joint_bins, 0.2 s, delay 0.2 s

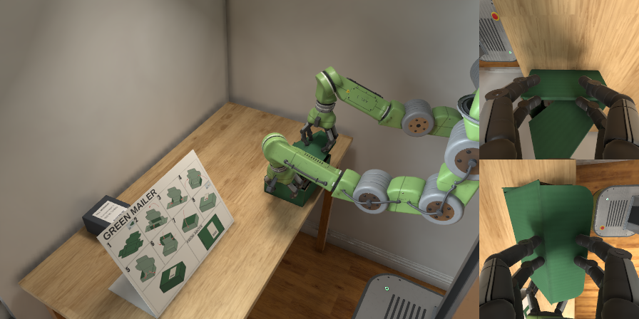R joints -20 1 79 36 118 149 -42, 528 -41 190, 5 0 -100, -100 0 -5, 49, tips 18 -33 146, 18 32 146, -18 31 145, -18 -32 146. L joints 2 6 54 44 155 130 -44, 566 125 86, 0 -36 -93, 100 0 0, 55, tips 18 36 147, 18 -36 147, -18 -36 147, -18 35 147. Torso joints 697. Base. Camera 143 1067 1042, 42 -65 -63, -84 -54 -1

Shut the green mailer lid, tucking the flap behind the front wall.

127 126 116 141 136 114 139 140 128 127 128 128 131 128 128 129 128 128 126 128 128 128 128 128 128 128 128 113 128 128 128 128 128 128 128 128 128 128 129 128 128 128 128 128
